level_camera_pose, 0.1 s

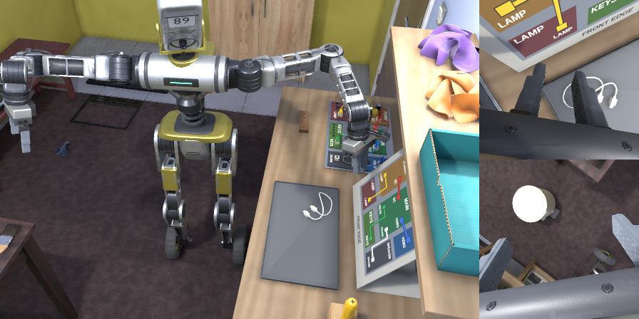R -656 826 922, -18 95 -25, -61 9 79, 110. L 396 986 953, 18 96 -23, -75 -2 -66, 30. Base. Camera 1167, 0 70 71, 100 0 0
R336707481482595475439509579110 L599746488518596477425498434030 B500500500

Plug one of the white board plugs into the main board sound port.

R336707480482595475439509579110 L599746489518596477425498434030 B500500473
